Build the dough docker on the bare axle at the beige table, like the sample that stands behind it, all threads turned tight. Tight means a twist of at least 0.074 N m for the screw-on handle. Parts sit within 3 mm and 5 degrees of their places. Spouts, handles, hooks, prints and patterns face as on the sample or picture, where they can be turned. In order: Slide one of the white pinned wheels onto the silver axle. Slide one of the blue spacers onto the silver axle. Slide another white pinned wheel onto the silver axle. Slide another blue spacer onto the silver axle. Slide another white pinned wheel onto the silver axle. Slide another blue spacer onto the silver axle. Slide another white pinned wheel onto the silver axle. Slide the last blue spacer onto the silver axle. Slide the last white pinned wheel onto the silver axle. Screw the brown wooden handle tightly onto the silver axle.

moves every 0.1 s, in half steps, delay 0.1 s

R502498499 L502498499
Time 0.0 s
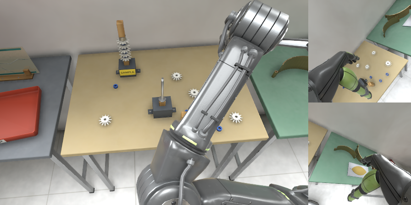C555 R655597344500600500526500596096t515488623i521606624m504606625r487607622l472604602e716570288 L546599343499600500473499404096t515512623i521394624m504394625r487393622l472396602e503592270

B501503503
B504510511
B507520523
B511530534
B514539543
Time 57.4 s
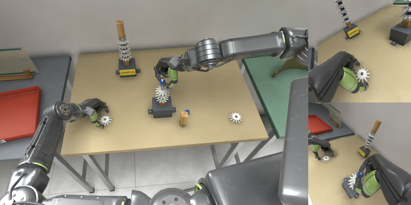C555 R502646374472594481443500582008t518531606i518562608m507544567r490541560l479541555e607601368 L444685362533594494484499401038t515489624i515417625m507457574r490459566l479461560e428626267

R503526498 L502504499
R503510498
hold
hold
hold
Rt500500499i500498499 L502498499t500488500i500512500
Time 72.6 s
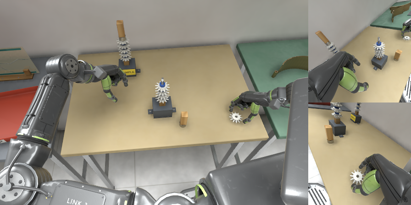C555 R579684365473594479438500578034t515514624i515581625m506544574r490540565l479540559e679621336 L466645365529595486457500410038t515490625i515417626m506457574r490460566l479461560e429616278

R501512502
R503510500
R502508499
hold
R500502497
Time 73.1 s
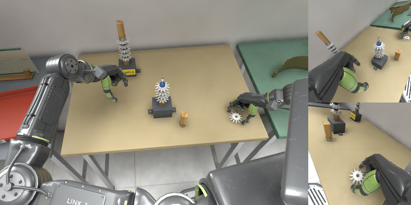C555 R578687366473594479438500578038t515511625i515583625m506544575r490540566l479539560e678622337 L466645365529595486457500410038t515490625i515417626m506457574r490460566l479461560e429616278

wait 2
R500498500
hold
Rt500506500i500494500
R502500499t500512500i500488500
Rt500503500i500495500
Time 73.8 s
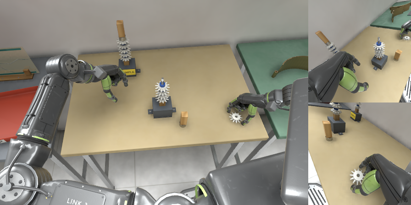C555 R578687366473594479438500578036t515512625i515582625m506544575r490540566l479539560e678622337 L466645365529595486457500410038t515490625i515417626m506457574r490460566l479461560e429616278

Rt500505500i500496500m500500499r500500499l500500499
R502500499t500506499i501495499m500500497r500500497l501500497
hold
Rt500508499i501493499m500500497r500500497l501500497
Rt499508499i500493499m500500497r500500497l500500497
Rt499509499i500492499m500500497r500500497
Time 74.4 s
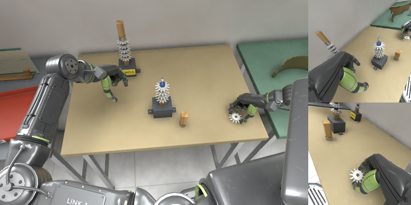C555 R578688366473594479438500578024t516520624i516573625m506544572r490540563l479539557e678622337 L466645365529595486457500410038t515490625i515417626m506457574r490460566l479461560e429616278

Rt500510498i501491499m500500497r500500497l500501498
R502498499t500511498i501489499m500500497r500501497l501501498
R502488499
R499478498t500510498i501490498m500500497r500501498l500501498
R486468501500498500500t500508499i500493499m500500497r500501498
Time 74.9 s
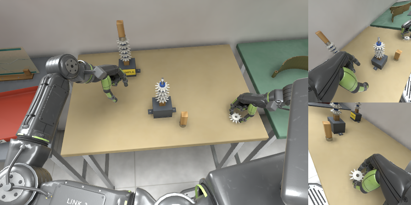C555 R578687366473594479438500578017t515525624i516569625m506544567r490541559l479540553e678622337 L466645365529595486457500410038t515490625i515417626m506457574r490460566l479461560e429616278

R471460508500496500500t500503500i500498500m500501498
R448450516500492500500m500500501r500501500l500500501e462474548 Le500502500
R431440519500490500500m500500502r500500502e445462562
R421434520500492500500i500496499m500500503l500499502e436462564
R418432519500492500500t500502500i500497500m500500503r500500503l501499502
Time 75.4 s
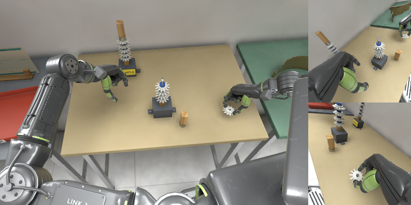C555 R568675369474594477434500575016t515525624i515569625m506544565r490542558l478541553e670616346 L466645365529595486457500410038t515490625i515417626m506457574r490460566l479461560e429616278

R418432519500492500500m500500503r500500503l501499502
R417432520501494502500t500502500i500498500m500500503l500500502
R417434520501494502500r500499502l500500502
R417434518500494500500m500500502l500500502
R417434518502494499500t500501499i500499499m500500502r500499502e416460529
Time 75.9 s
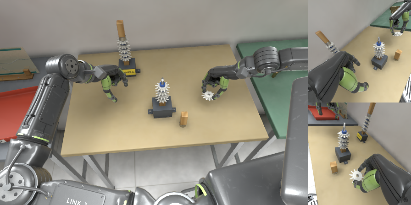C555 R544657374476594475429500570017t515525625i515569626m507544570r490541562l479540556e650607360 L466645365529595486457500410038t515490625i515417626m506457574r490460566l479461560e429616278

R417434518503494500500t500501500e418462522
R418432519501494502500l500500501e414466517
R419434521m500500501e414474515
R424440520501498502500i500499500e418480509
R432448518501496502500r500500501e424484504
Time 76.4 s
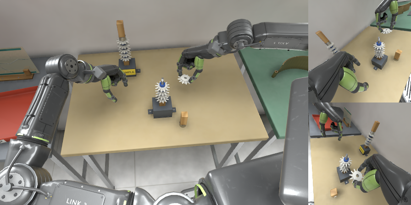C555 R521639379478594474425500566017t515525625i515569625m507544572r491540564l478540558e627597366 L466645365529595486457500410038t515490625i515417626m506457574r490460566l479461560e429616278

R452460513
R473472508
R490486503
hold
Rm500500501
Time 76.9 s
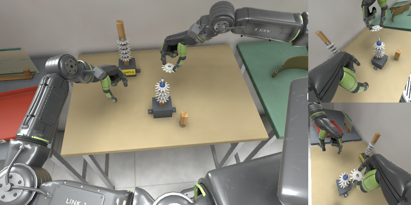C555 R509630382478594474424500565017t515525625i515570625m507544572r491540565l478540558e614594366 L466645365529595486457500410038t515490625i515417626m506457574r490460566l479461560e429616278

hold
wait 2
R504498499
R506498498
hold
hold
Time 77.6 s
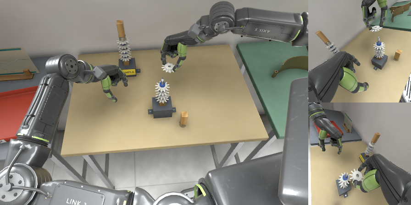C555 R509630382478594474424500565017t515525625i515570625m507544573r491540565l478540558e614594366 L466645365529595486457500410038t515490625i515417626m506457574r490460566l479461560e429616278

R502498499
hold
R498498494
R493496485502498499500
R484494474502496499500
R474492462502494499500
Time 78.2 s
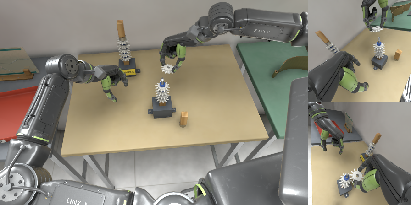C555 R508630381479594474423500564017t515525625i515570625m507544573r491540565l478540558e613594366 L466645365529595486457500410038t515490625i515417626m506457574r490460566l479461560e429616278

R474500464502494499500
R487512477
R498522491500498500500
R503524498
R503524500
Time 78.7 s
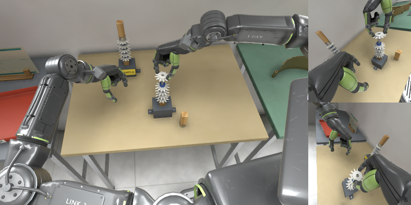C555 R503633375480595474421500561017t515525625i515570625m507544573r491540565l478540558e609594366 L466645365529595486457500410038t515490625i515417626m506457574r490460566l479461560e429616278

R502524499
R503522498
R503520498
R503514498
R502506499
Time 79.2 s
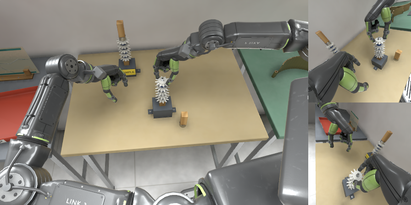C555 R503640375480595474421500561017t515525625i515570625m507544573r491540565l478540558e609597367 L466645365529595486457500410038t515490625i515417626m506457574r490460566l479461560e429616278

hold
hold
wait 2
R503496498i500499500 L508498494500498503500t500496500i500505500
R503494498t500501500 L517500489500496503500i500509500
Rt500499500i500501500 L529504482501494504500t500496500i500504500
